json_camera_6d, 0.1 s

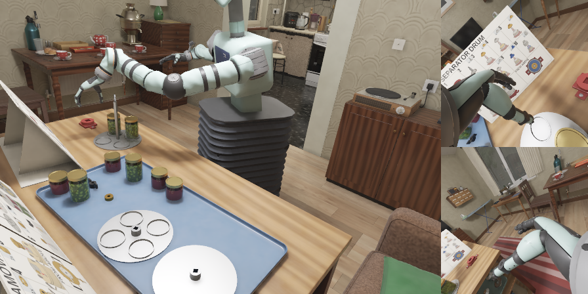R -293 -469 1710, -48 61 -63, -86 -19 47, 81, tips 13 -10 103, 18 89 104, 3 90 105. L -517 -178 1227, -14 82 55, 83 -20 52, 70, tips 13 2 105, 18 -81 105, 3 -81 106. Base. Camera 607, 8 -89 -45
{"right": {"position": [-0.293, -0.469, 1.710], "rotation": [-0.167, -0.769, -0.617, -0.859, -0.194, 0.474], "gripper": 0.081, "thumb": [0.013, -0.010, 0.103], "index": [0.018, 0.089, 0.104], "middle": [0.003, 0.090, 0.105]}, "left": {"position": [-0.517, -0.178, 1.227], "rotation": [-0.532, -0.531, 0.659, 0.834, -0.196, 0.516], "gripper": 0.070, "thumb": [0.013, 0.002, 0.105], "index": [0.018, -0.081, 0.105], "middle": [0.003, -0.081, 0.106]}, "base": [0.000, 0.000, 0.000]}

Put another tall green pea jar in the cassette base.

{"right": {"position": [-0.293, -0.469, 1.710], "rotation": [-0.165, -0.769, -0.618, -0.859, -0.196, 0.473], "gripper": 0.081, "thumb": [0.013, -0.010, 0.103], "index": [0.018, 0.089, 0.104], "middle": [0.003, 0.090, 0.105]}, "left": {"position": [-0.531, -0.157, 1.190], "rotation": [-0.580, -0.579, 0.573, 0.788, -0.221, 0.574], "gripper": 0.070, "thumb": [0.013, 0.002, 0.105], "index": [0.018, -0.081, 0.105], "middle": [0.003, -0.081, 0.106]}, "base": [0.000, 0.000, -0.001]}
